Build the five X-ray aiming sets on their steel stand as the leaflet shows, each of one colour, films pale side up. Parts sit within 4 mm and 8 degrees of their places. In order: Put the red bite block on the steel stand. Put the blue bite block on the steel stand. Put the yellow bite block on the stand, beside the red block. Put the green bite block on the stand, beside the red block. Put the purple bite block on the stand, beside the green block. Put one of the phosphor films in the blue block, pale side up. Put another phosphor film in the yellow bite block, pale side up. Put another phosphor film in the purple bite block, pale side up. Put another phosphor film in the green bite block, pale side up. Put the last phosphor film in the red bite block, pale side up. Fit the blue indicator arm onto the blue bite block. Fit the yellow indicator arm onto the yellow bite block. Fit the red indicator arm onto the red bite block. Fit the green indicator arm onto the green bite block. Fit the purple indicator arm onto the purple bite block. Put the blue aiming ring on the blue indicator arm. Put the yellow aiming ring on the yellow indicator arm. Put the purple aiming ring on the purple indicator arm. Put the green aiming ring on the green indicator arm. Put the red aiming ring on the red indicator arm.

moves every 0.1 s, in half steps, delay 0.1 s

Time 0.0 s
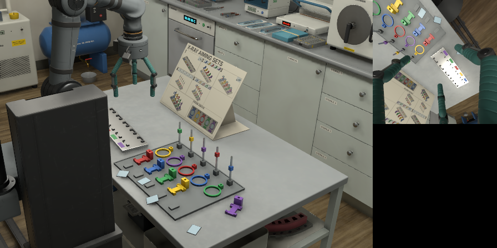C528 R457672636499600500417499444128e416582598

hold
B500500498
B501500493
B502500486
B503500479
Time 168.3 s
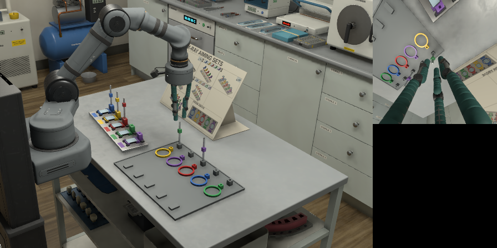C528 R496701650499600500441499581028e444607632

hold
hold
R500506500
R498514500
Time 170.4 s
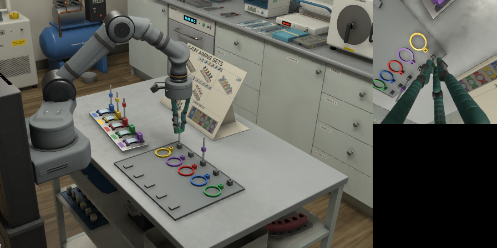C528 R496715650500600499441500581016e447613634

hold
hold
R500472500500500500506
R493446503
R459440520500504500500
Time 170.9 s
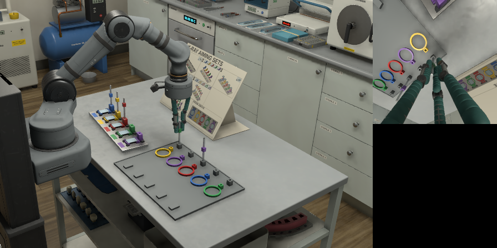C528 R496713650500600499441500581016e447612634

R419446541500506500500
R395458556500506500500
R388468561500508502500
R386476561500508502500e413484514
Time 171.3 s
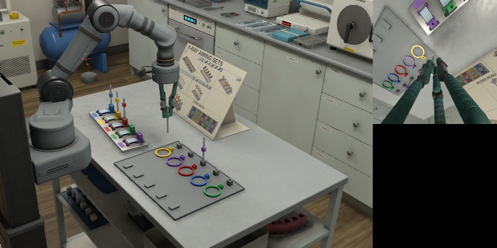C528 R481701658501600500444500583016e432604635

R387482559500508502500
R395490554500506502500
R413500546502504502500
R443516532502504502500
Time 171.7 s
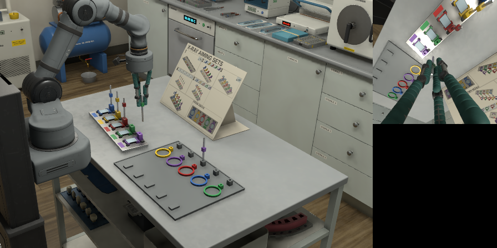C528 R457697671501600500449501586016e414600637

R469524518
R487516508
hold
hold
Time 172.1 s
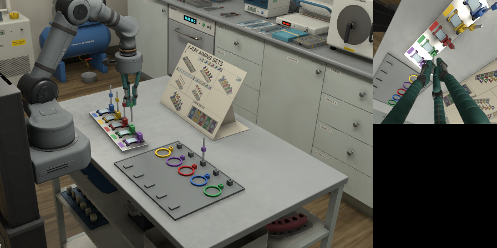C528 R449700675500600500450500587016e410601639

hold
R500504500
R500508502498500500500
R500510502
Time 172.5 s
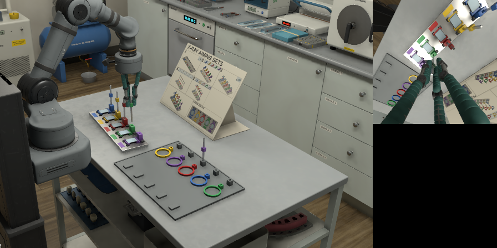C528 R448701675500600500450500587016e410601639

R500510502
R500510500500500498500
R500510500
R500512500
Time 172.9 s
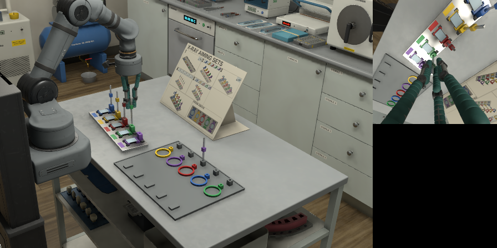C528 R448703676501600500450501587016e410602640

R500512500
R500510500
R500510500
R500510500
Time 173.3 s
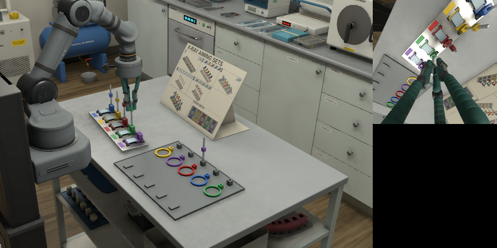C528 R448706676501600499450501587016e411603641

R500512500
R500512500
R500510500
R500510502
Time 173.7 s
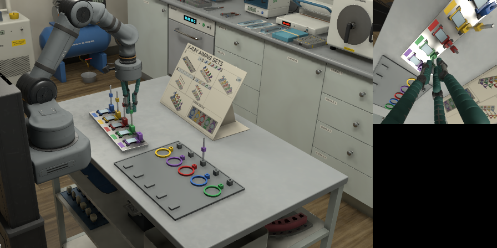C528 R448708676501600499450501587016e412603642

R500510502
R502508500
R502508500
R502506500
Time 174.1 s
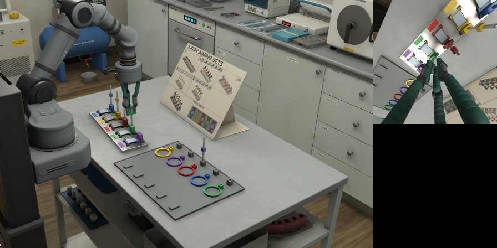C528 R448710676500600499450501587016e412604642

R500500500500500500500
hold
hold
hold
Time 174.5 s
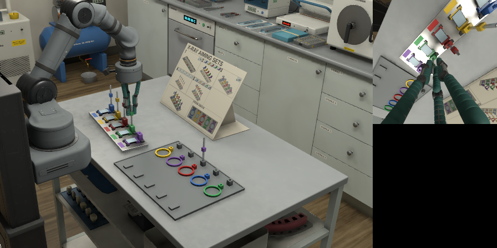C528 R448710676500600499450501587016e412604642

hold
hold
R500500500500500500512
hold
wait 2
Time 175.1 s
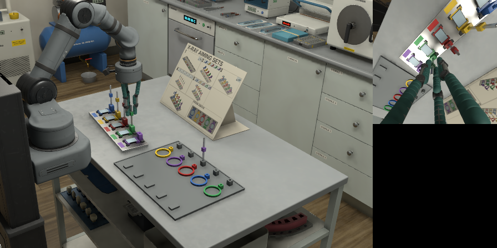C528 R448710676500600499450501587027e412604642

hold
R500478500
R500448500
R518424484
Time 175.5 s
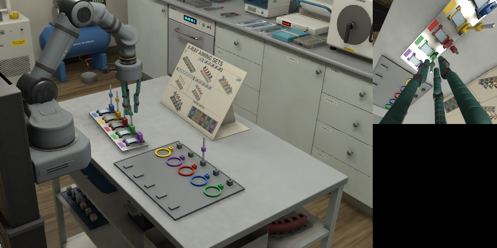C528 R448705676501600500450501587028e411602641

R546412464500498500500
R577432440500496502500
R600468421500496502500
R614494411500496502500
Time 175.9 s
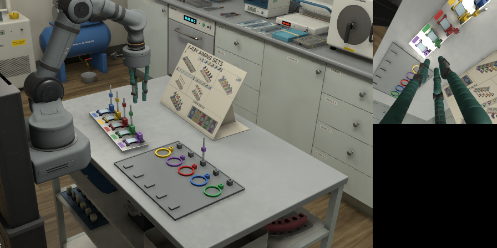C528 R460691666501600500448500586028e413598635

R618504408498496500500
R616508407498494500500
R614510407e587524474
R614514409500496500500
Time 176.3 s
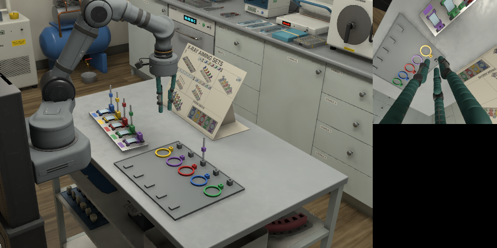C528 R489692644500600500445500584028e435601628

R614516409500496498500
R609518414498496498500
R598522421498496498500
R573526444500496498500
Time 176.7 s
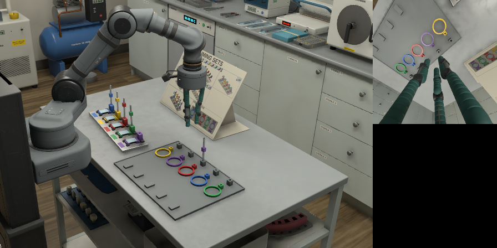C528 R512697625499600500442500582028e456607621

R545528466
R520520487
R507508497
hold
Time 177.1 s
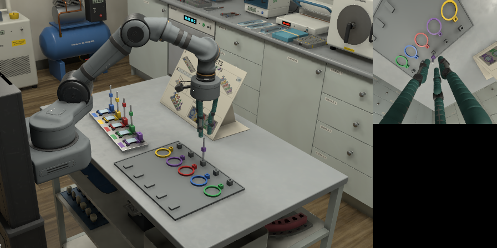C528 R519701620499600500441500581028e463610618

hold
R498506502500498498500
R497514504
R498520502
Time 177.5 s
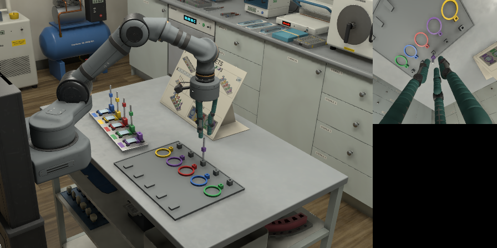C528 R518702621501600500441500581028e462611618

R498530500
R500552500
R500564500
R500552500
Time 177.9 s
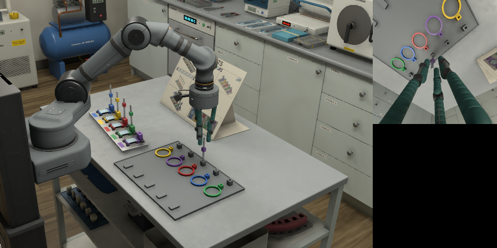C528 R518711621500600500441500581028e463613618

R500528500
R500512500
hold
Re496510501
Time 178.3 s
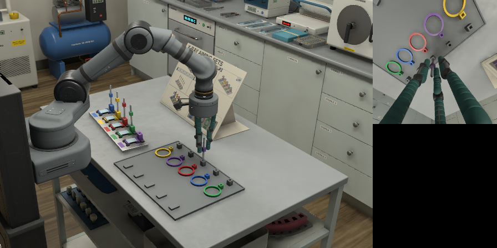C528 R518717621500600500441500581028e465616618

hold
hold
R500502500500500500485
hold
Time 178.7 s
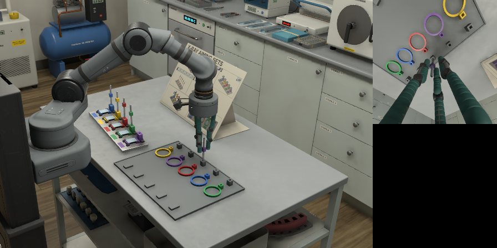C528 R518717621501600500441500581028e465618619

R500500500
hold
hold
hold
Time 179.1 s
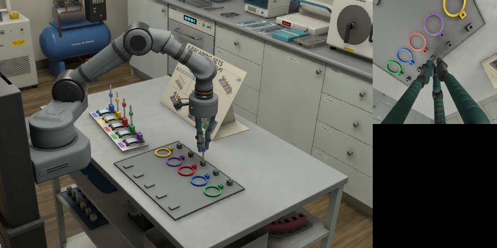C528 R518717621500600500441500581016e465618619

hold
R500500500500500500506
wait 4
R498472500
R491446505
R456442528500502500500
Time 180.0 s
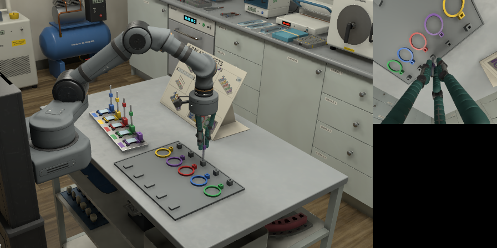C528 R518711621501600500441500581016e462614619

R417452555500504502500
R395462570498506502500
R386472575498506502500
R386478575500506502500
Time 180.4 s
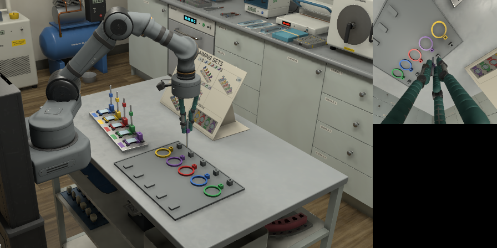C528 R497702635502600500444501583016e443605625

R387482573500506502500
R384486574500506502500
R386490575501506504500
R397496570502506502500
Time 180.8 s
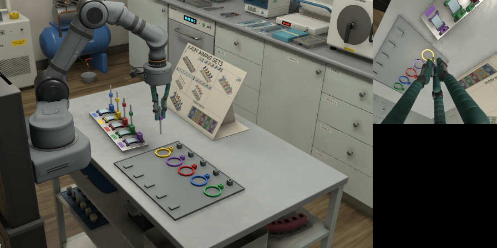C528 R472699651501600500448500585016e423599630

R413504558500504502500
R438516542500502502500
R464522523
R486516510502502502500
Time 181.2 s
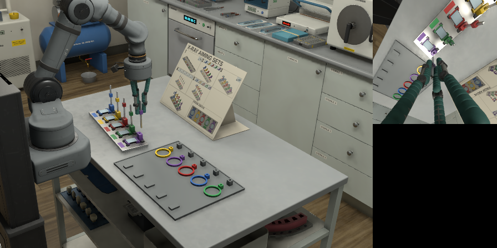C528 R458702660501600500450501586016e414598633

R498506502
hold
hold
hold
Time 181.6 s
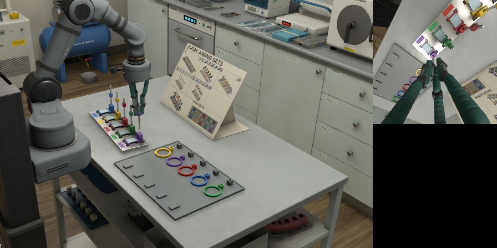C528 R457702660500600500450500587016e415598633

R500504500
R498508500
R498512500e496508499
R500512500
R500510498
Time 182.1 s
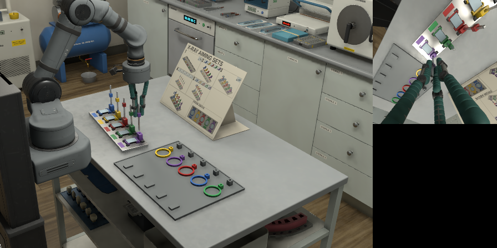C528 R457704660500600500450500587016e415599633

R502510500
R500510500
R500510500
R500510500
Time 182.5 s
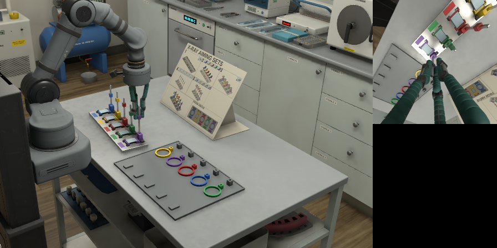C528 R457706660500600500450500587016e415600634

R500512500
R500512500
R500510500
R500510500
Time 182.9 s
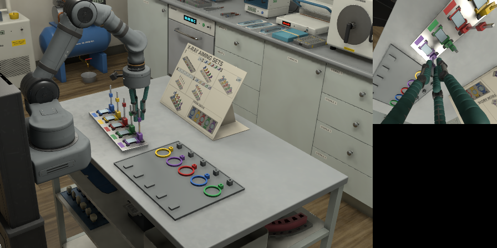C528 R457709660500600500450500587016e416601635

R500510500
R500510502
R500510502
R500508500
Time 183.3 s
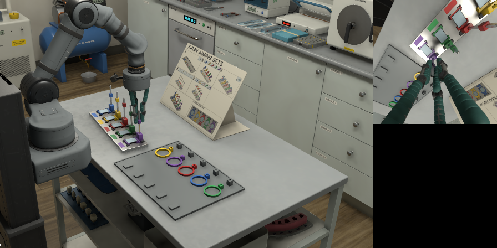C528 R457711660500600500450500587016e418602635

R500506500
R500504500
hold
hold
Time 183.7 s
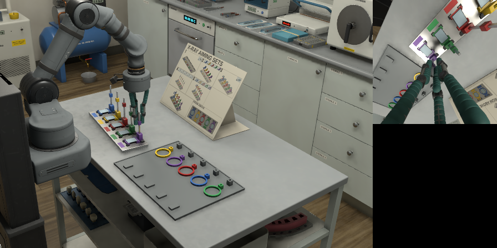C528 R457712660500600500450500587016e418603635

R500500500
hold
hold
hold
R500500500500500500512
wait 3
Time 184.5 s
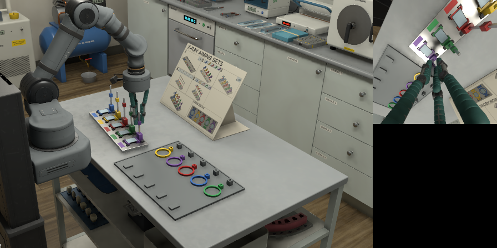C528 R457712660500600500450500587016e418603635

hold
hold
hold
hold
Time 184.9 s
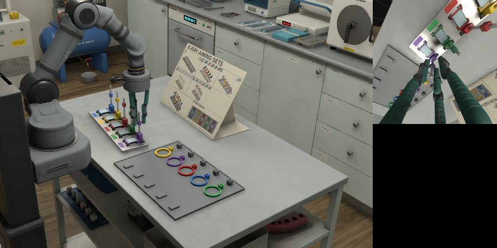C528 R457712660500600500450500587028e418603635

R500490500
R500466500
R507438495500496500500
R517412480500486500500
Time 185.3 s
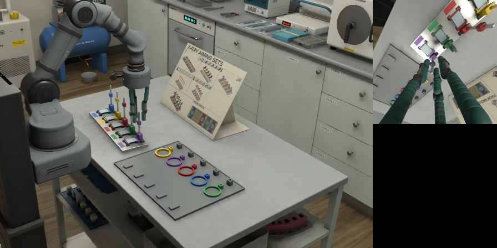C528 R458705660501600500449500586028e415600633

R536418457500468500540
R563458424498446502540
R585498401498428502540
R592522394498422502537
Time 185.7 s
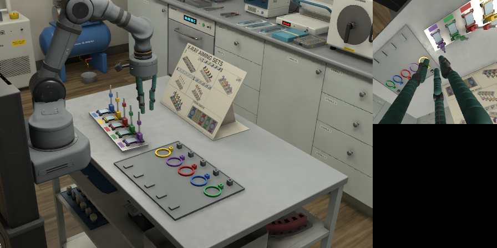C528 R468694648501600501426500567035e416596628

R590530394498424502500
R585536397498424500500e581524469
R585540399498426498500
R585542399498426498500
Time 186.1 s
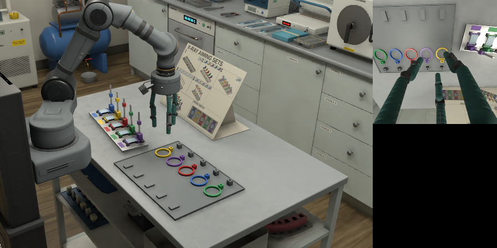C528 R487701626499600501401499515069e433599622

R587546399498428498500
R587552401498430498500
R578556408498436498500
R568560421498446498500
